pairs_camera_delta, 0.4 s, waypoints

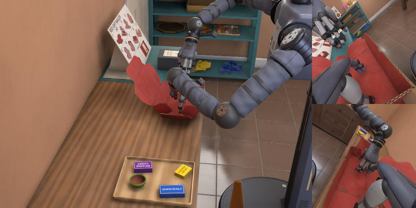R 155 -149 1897, -3 90 44, -34 41 -85, 96, tips 15 -10 124, 23 105 125, 6 105 125, -10 40 66, -22 39 60. L 113 5 1812, 1 86 52, -17 51 -84, 70, tips 15 -5 125, 24 -90 125, 6 -89 125, -10 -40 66, -21 -39 60. Base. Camera 1763, 0 -86 -51

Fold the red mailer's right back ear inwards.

R: position x=+0 y=+0 z=+0 thumb thumb_x=+0 thumb_y=+0 thumb_z=+0 index index_x=+0 index_y=+0 index_z=+0 middle middle_x=+0 middle_y=-1 middle_z=+0 ring ring_x=+0 ring_y=+0 ring_z=+0 little little_x=+0 little_y=+0 little_z=+1 | L: position x=+0 y=+23 z=+14 rotation rx=+0.1 ry=-0.1 rz=+0.1 grip=+1 thumb thumb_x=+0 thumb_y=+0 thumb_z=+0 index index_x=+0 index_y=+0 index_z=+0 middle middle_x=+0 middle_y=+0 middle_z=+0 ring ring_x=-1 ring_y=+0 ring_z=+0 little little_x=+0 little_y=+0 little_z=+0 | base forward=+0 left=+0 turn_left=+0.0
